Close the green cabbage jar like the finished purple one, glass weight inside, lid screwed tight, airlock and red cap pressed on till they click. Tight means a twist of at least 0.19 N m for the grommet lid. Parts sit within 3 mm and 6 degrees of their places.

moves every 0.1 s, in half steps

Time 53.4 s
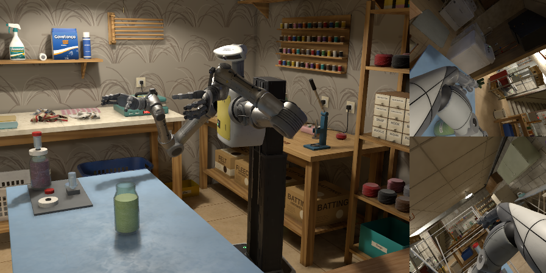C513 R395580758468512406409467527103t509490633i525612635m507613635r489613631e457654845 L480559635408504461462469587104t509510633i525388635m507387635r489387631e575573625

R502498502 L502498502
B501504506
B504514521
B507525538
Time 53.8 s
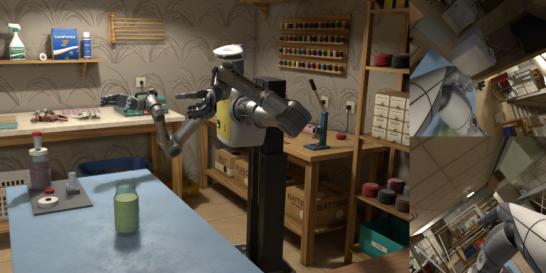C513 R396580749472512405408467523103t509490633i525612635m507613635r489613631e456654840 L485558630410504457458470586104t509510633i525388635m507387635r489387631e579573623

B509532548
B509531547
B507523536
B503511518
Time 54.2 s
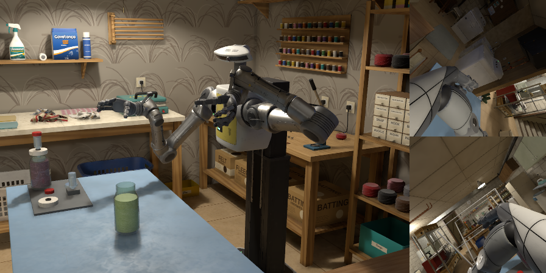C513 R401580717483513402406467512103t509490633i525612635m507613635r489613631e449654815 L503560608415505448449468580104t509510633i525388635m507387635r489387631e599573615

hold
B500500501
L499498504 B500502503
B501503505
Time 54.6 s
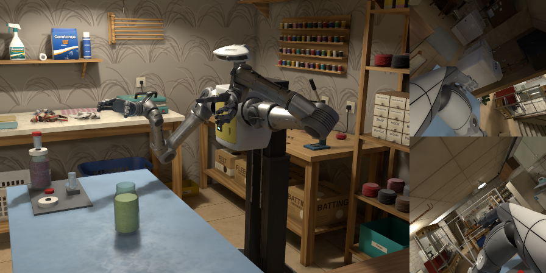C513 R402580716484512402406467511103t509490633i525612635m507613635r489613631e448654813 L505559610416504446448469579104t509510633i525388635m507387635r489387631e601572615

B502504506
B502505507
B501506508
B502506509
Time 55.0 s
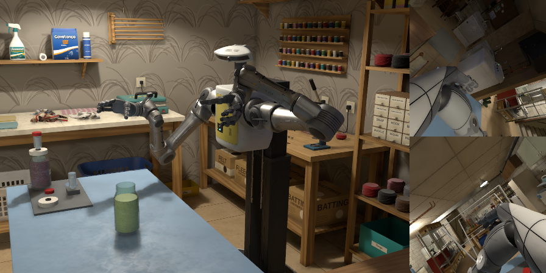C513 R403580710486512402406467509103t509490633i525612635m507613635r489613631e447654808 L509559606417504444446469578104t509510633i525388635m507387635r489387631e605573614

B502507511
B502508512
B503509513
B503509514
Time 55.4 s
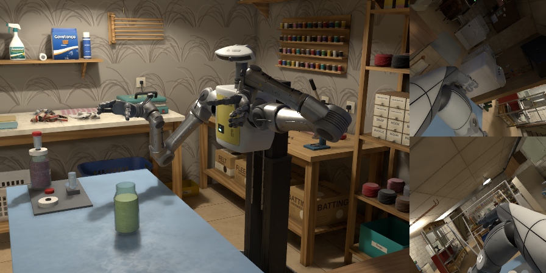C513 R405580702489512401406467506103t509490633i525612635m507613635r489613631e446654801 L514559601419504442444469576104t509510633i525388635m507387635r489387631e610573612

B503509515
B503510515
B503510515
B503510516
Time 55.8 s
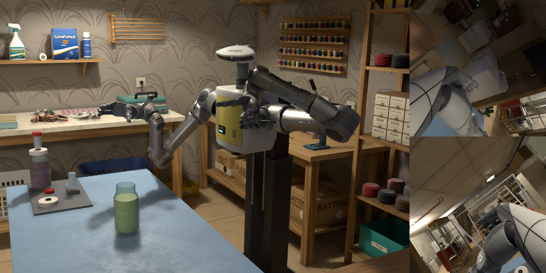C513 R409580690494512401406467501103t509490633i525612635m507613635r489613631e445654792 L523559594422504438440469574104t509510633i525388635m507387635r489387631e617573611

B503510516
B503511516
B503511516
B503511517
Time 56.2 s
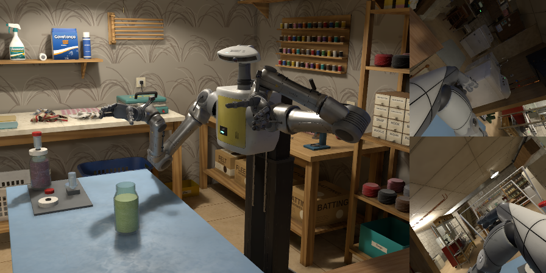C513 R413580680499512401406467497103t509490633i525612635m507613635r489613631e445654782 L531559589425504435437469571104t509510633i525388635m507387635r489387631e625573609

B503510516
B503510515
B503510515
B503509515
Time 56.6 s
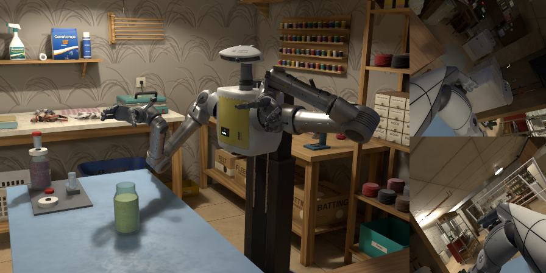C513 R418580667504512401406467492103t509490633i525612635m507613635r489613631e445654772 L541559583428504431433469568104t509510633i525388635m507387635r489387631e633573608

B503509514
B503508513
B502508512
B502507511
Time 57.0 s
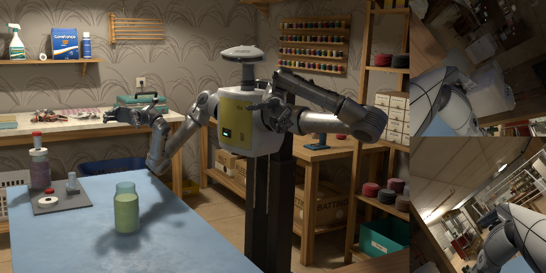C513 R422580660507512401406467489103t509490633i525612635m507613635r489613631e445654764 L547559579430504428431469565104t509510633i525388635m507387635r489387631e640573608

B502506509
B502505508
B501505507
B501504506
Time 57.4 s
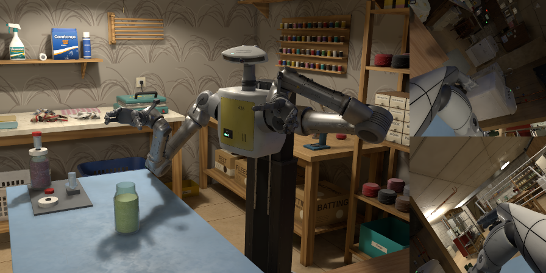C513 R425580653510512401406467487103t509490633i525612635m507613635r489613631e445654759 L553559577432504426429469563104t509510633i525388635m507387635r489387631e644572607

B501503505
hold
B500501502
hold
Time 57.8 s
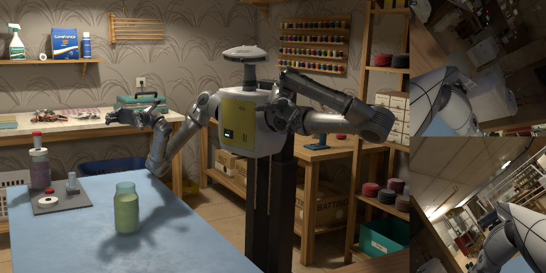C513 R426580652511512401407467486103t509490633i525612635m507613635r489613631e445654757 L554559576433504426429469563104t509510633i525388635m507387635r489387631e645572607

hold
hold
hold
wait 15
R499494504 L501494504
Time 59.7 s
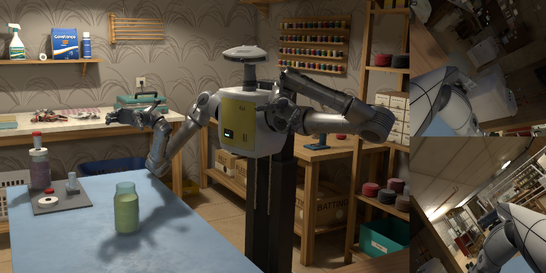C513 R426580652511512401407467486103t509490633i525612635m507613635r489613631e446654757 L554559576433504426429469563104t509510633i525388635m507387635r489387631e646573607

R499484504e500486500 L501482504e500484500
R502468502e502468500 L499466504e500466500
R501452504e500456498 L499452504e498452500
R501444504e495450493 L501446504e498450500
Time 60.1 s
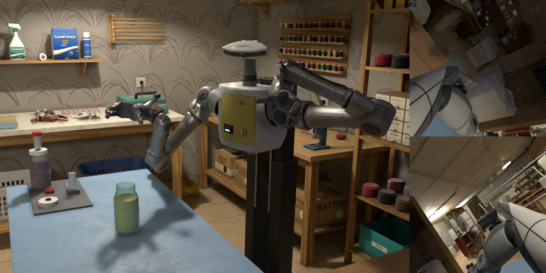C513 R426572652511512401407467486103t509490633i525612635m507613635r489613631e445648757 L554551576433504426429469563104t509510633i525388635m507387635r489387631e645567607

R499446504e493450495 L502446502e498450500
R500454502e498456498 L500452502e498454500
R500458502e500458500 L499456504e500456500
R501460504e504460501 L501460504e500458500
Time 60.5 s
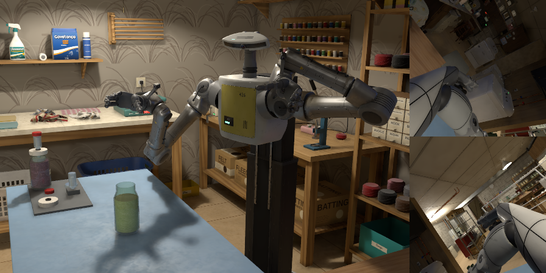C513 R426564651511512401407467486103t509490633i525612635m507613635r489613631e444638756 L554543576433504426429469563104t509510633i525388635m507387635r489387631e645557607

R501470504e509466507 L501470504e502464500
L501486504
hold
hold
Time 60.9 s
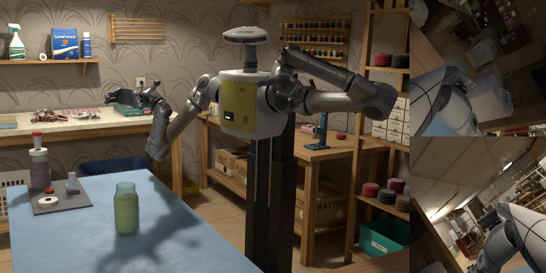C513 R427560652511512401407467486103t509490633i525612635m507613635r489613631e446634757 L555539576433504426429469563104t509510633i525388635m507387635r489387631e646553607

hold
hold
B501501501
B504508509
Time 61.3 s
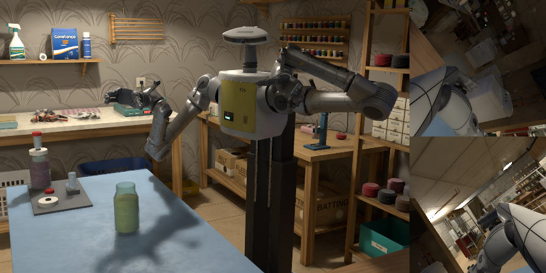C513 R427560651511512401407467486103t509490633i525612635m507613635r489613631e446634757 L555539576433504426428469563104t509510633i525388635m507387635r489387631e646553607

B510521522
B517534535
B522544546
B525551553
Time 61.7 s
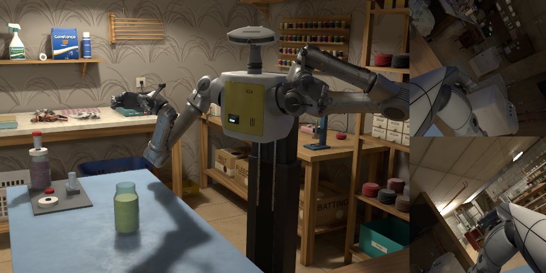C513 R438560626520512403408467477103t509490633i525612635m507613635r489613631e448634732 L573539563441504420423469556104t509510633i525388635m507387635r489387631e661553602

B526554556
B524551553
B521544546
B516534536
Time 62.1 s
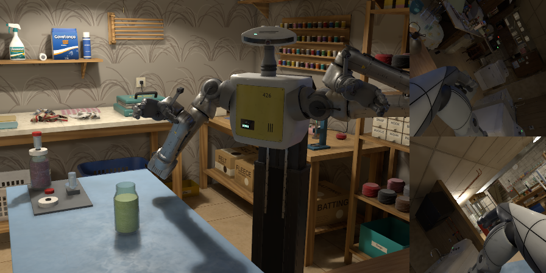C513 R467560581536512407414467462103t509490633i525612635m507613635r489613631e456634692 L610539541454504411415469542104t509510633i525388635m507387635r489387631e687553596

B510520522
hold
hold
hold
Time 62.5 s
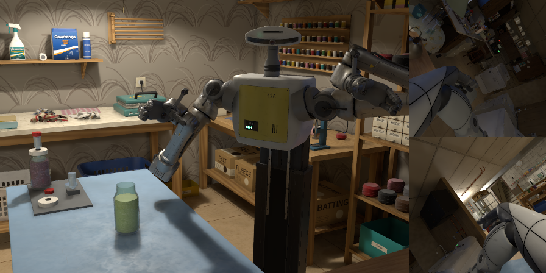C513 R470560577538512408414467460103t509490633i525612635m507613635r489613631e459634684 L615538541457504410414469540104t509510633i525388635m507387635r489387631e693552596

hold
hold
R505498497
hold
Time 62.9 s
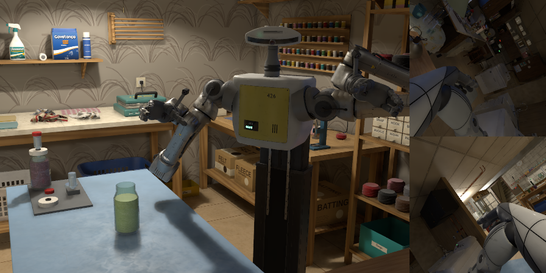C513 R471560576538512408414467460103t509490633i525612635m507613635r489613631e459634683 L616539539457504410414469540104t509510633i525388635m507387635r489387631e694553596

hold
hold
hold
hold
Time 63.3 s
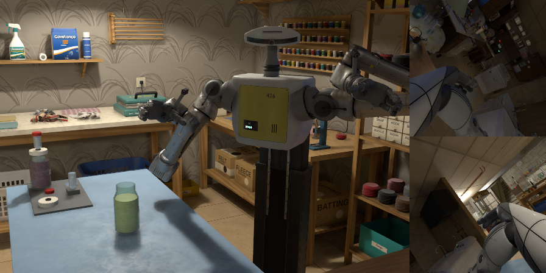C513 R471560576538512408414467460103t509490633i525612635m507613635r489613631e459634683 L615539540457504410414469540104t509510633i525388635m507387635r489387631e694553596

L498502500502502500500
L487510490506506501500e497508494
L471522474512514502500e490522484
L455536457518522502500e487536478
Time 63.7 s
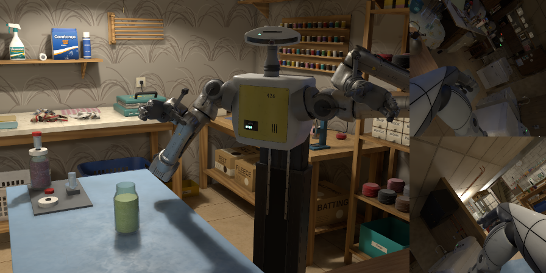C513 R471560576538512408414467460103t509490633i525612635m507613635r489613631e459634683 L612542537452508412416466543104t509510633i525388635m507387635r489387631e693555594

L439546447523530505500e480540471
L423554445523536507500e477546464
L412554449523538507500e465550459
L409550459519538509500e465548461
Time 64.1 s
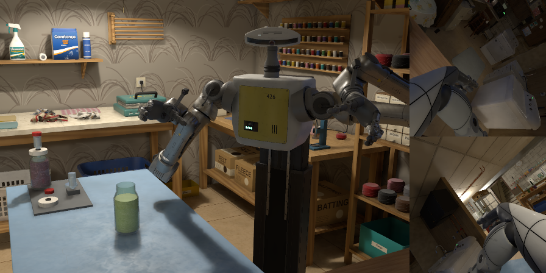C513 R471560576538512408414467460103t509490633i525612635m507613635r489613631e459634682 L593555524431520431431453555104t509510633i525388635m507387635r489387631e688564587

L414540468515534508500e465540463
L432530480511526508500e474530472
L455516490505518505500
L480506499
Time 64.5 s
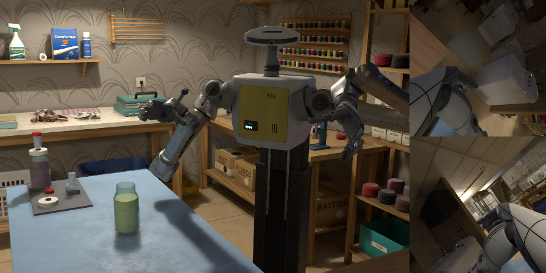C513 R471560576538512408414467460103t509490633i525612635m507613635r489613631e459634683 L581561520420521443442447562104t509510633i525388635m507387635r489387631e682569581

L495500505500504500500
hold
hold
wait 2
L499496504
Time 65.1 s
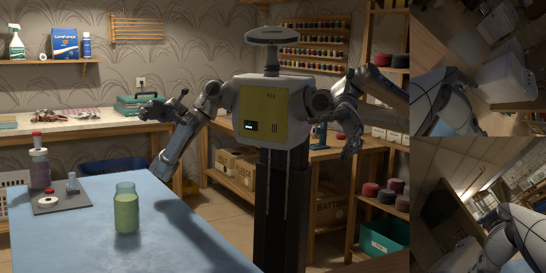C513 R471560576538512408414467460103t509490633i525612635m507613635r489613631e459634683 L580561520419521445443446563104t509510633i525388635m507387635r489387631e682570581

L499494506
hold
hold
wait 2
Ri498500500m499486499r500495501
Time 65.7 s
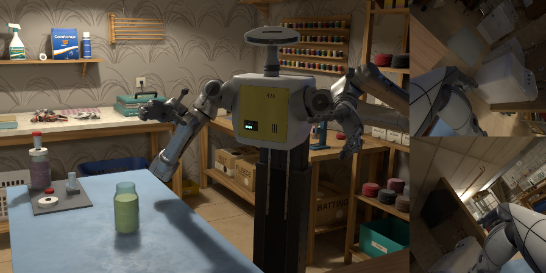C513 R471560576538512408414467460103t509490633i525612635m507613635r489613631e459634683 L580561520419521445443447563104t509510633i525388635m507387635r489387631e682569581

Ri495500500m498458489r499471498
Ri493500500m499441463r499437474
Ri494500499m501454449r500439447
Rm502479460r506467449
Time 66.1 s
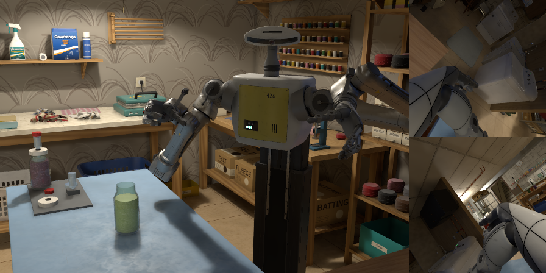C513 R471560576538512408414467460078t509490633i519612635m505558610r484560617e459634683 L580561520419521445443447563104t509510633i525388635m507387635r489387631e682569581

Rm501495482r502493469
Rm501499495r500498491
Rm500500498r500500495
R491502507502502500500t501505501i499500500 L493500507500502500500
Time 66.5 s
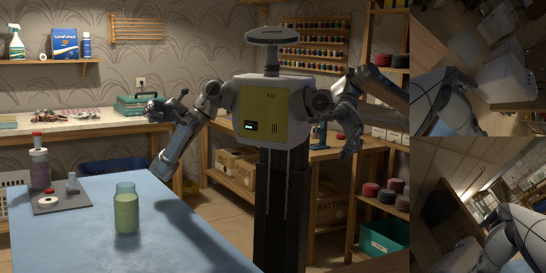C513 R471560576538512408414467460071t509490633i517608636m507547581r490542574e459634683 L580561520419521445443447563104t509510633i525388635m507387635r489387631e682569581

R474508513506506499500t501508501i499497500 L478510515496510497500
R454518524510510499500t502510501i500494500 L458522524495518495500
R436530542514514500500t501510500i500491500 L437534532493524493500
R424540554516516498500t501510500i500491500e469498566 L422544538491528491500
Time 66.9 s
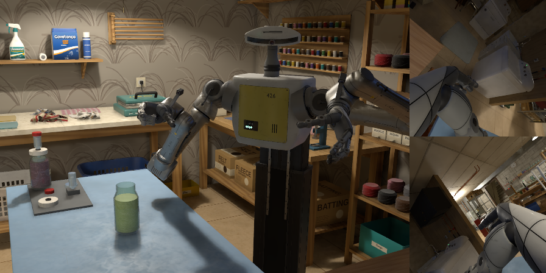C513 R462564581532519407412470464056t510501634i516600636m507547580r490543572e456633689 L572566525414522454449450570104t509510633i525388635m507387635r489387631e679572579

R421546560518518499500t502509500i500491500e469496575 L416548541491528491500
R423546562518518499500t501509500i500491500e476496573 L416548541491530491500
R425546562518518499500t501509500i500491500e480496574 L416550539491530493500
R425548562518518499500t501509500i500491500 L416550537491530493500
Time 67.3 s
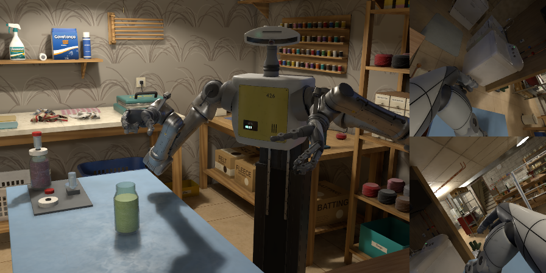C513 R445575593520530407407476472039t512513634i516589636m507547580r490543572e450633705 L553576533408525471462459583104t509510633i525388635m507387635r489387631e671581573

R425546562518518499500t500506499i501494499r500500499 L414550539491530491500
R425546562518518499500t499497500i500499500 L414548539491530491500
R424546564518518499500t500498500i500499500e488486569 L414550539491530493500
R426546566518518499500t500502500e488482571 L416550537491530493500
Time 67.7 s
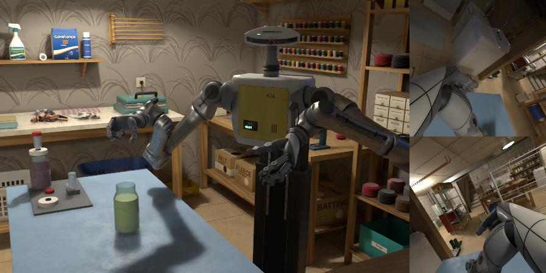C513 R428586606509542410404480481034t513515634i516584636m507547580r490543571e448631721 L535587541405530490479466592104t509510633i525388635m507387635r489387631e659590568

R428546569519518497500r500500501 L416552539491530491500
R430546569521518497500t501509499i501490498r500501500 L416552537491530491500
R432544571521518497500t500501500i500499500 L416552535491530493500
R435542574519520497500e500482557 L416554535489530494500
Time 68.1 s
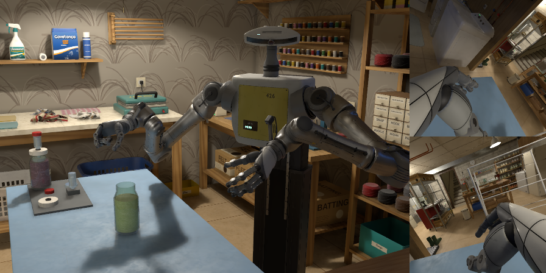C513 R412596621499555416402484491024t514522634i517577635m507547580r490544571e448628735 L516599549407536508498473596104t509510633i525388635m507387635r489387631e646597565

R437542576519520497500 L418554537489532494500
R439540578519520497500t500499500r500499501 L418556537489532494500
R442540581519518495500 L418556535486532496500
R446538583519518495500e503476551 L420556535486530498500
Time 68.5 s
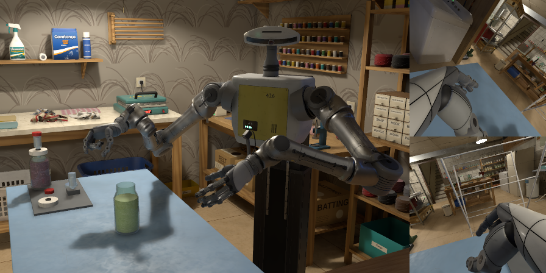C513 R398606637490565425401488502029t513519634i517582636m507547580r490543572e449624747 L498611558413541526521482596104t509510633i525388635m507387635r489387631e633602563

R447536588519520495500e503474551 L420554539488528498500
R451532590519520493500 L419554543490526499500
R457530593519520493500 L421552546490524499500
R460532595519520493500 L421550548490524499500
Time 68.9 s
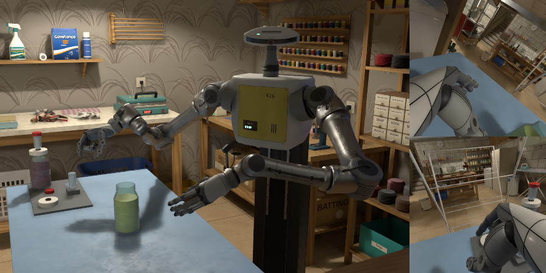C513 R387614657484576436401492515029t513519634i517582636m507547580r490543572e451620758 L481623567420544540539489591104t509510633i525388635m507387635r489387631e618605562

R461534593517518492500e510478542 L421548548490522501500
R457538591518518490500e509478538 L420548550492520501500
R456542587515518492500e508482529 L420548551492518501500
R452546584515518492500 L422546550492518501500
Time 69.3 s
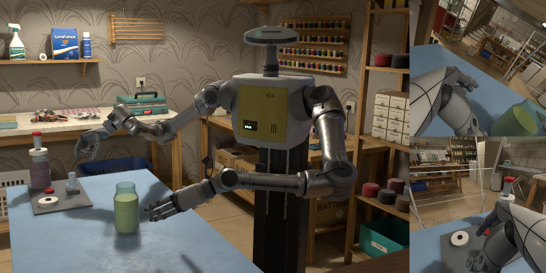C513 R378622674482583447403496526029t513519634i517582636m507547580r490543572e454616767 L466632577426547548552495585104t509510633i525388635m507387635r489387631e600606563

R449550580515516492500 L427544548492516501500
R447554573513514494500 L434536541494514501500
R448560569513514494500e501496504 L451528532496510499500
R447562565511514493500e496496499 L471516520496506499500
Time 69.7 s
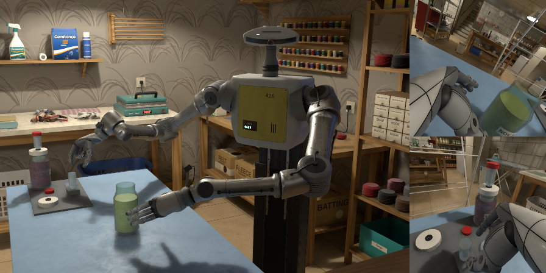C513 R367634691482588457407499536029t513519634i517582636m507547580r490543572e455614770 L450641587432549555562499578104t509510633i525388635m507387635r489387631e584604565

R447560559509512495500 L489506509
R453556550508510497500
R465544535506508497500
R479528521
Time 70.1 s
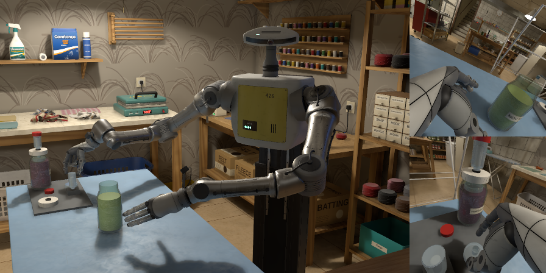C513 R355648704484592465410501543029t513519634i517582636m507547580r490543572e454615769 L448643588433550555563500577104t509510633i525388635m507387635r489387631e582604566

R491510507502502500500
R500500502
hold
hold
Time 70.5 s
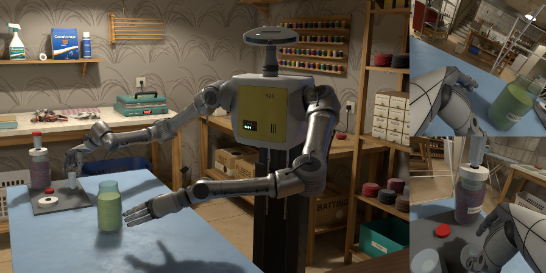C513 R353650705483592466410500544029t513519634i517582636m507547580r490543572e454615768 L448643588433550555563500577104t509510633i525388635m507387635r489387631e582604566

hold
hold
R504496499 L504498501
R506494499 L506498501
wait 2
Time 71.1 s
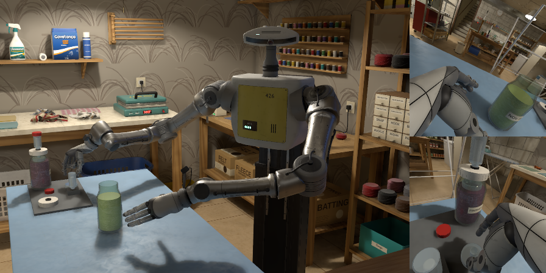C513 R354649705483592466410500544029t513519634i517582636m507547580r490543572e454615768 L448643588433550555563500577104t509510633i525388635m507387635r489387631e582604566

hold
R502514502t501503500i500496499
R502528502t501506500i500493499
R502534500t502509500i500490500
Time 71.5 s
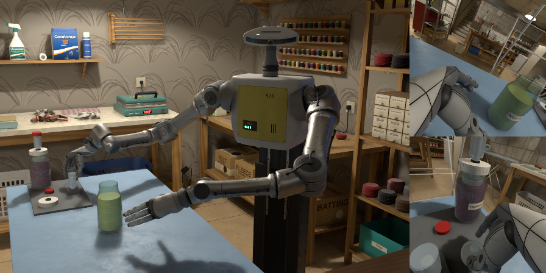C513 R354653705484592466410500544022t514523634i517577635m507547580r490543572e455616768 L448643588433550555563500577104t509510633i525388635m507387635r489387631e582604566

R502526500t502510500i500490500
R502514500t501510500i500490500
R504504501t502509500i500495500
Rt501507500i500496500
